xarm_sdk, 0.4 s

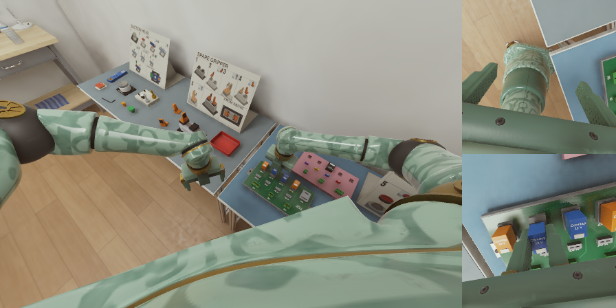R 360 -310 64, 0 0 -100, -82 -57 0, 20. L 348 -8 157, 0 0 -100, 0 -100 0, 110. Base. Camera 86 -21 700, 54 -17 -83, -30 -96 0
right.set_servo_cartesian([360.2, -310.5, 64.4, 180.0, 0.0, -55.6])
right.set_gripper_position(153)
left.set_servo_cartesian([347.7, -8.0, 156.6, -179.9, 0.1, 0.1])
left.set_gripper_position(850)
base.move(0.0, 0.0, 0.0)

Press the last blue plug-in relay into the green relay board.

right.set_servo_cartesian([360.3, -311.2, 60.5, 180.1, 0.0, -55.5])
right.set_gripper_position(0)
left.set_servo_cartesian([347.6, -8.0, 156.6, -180.0, 0.0, 0.1])
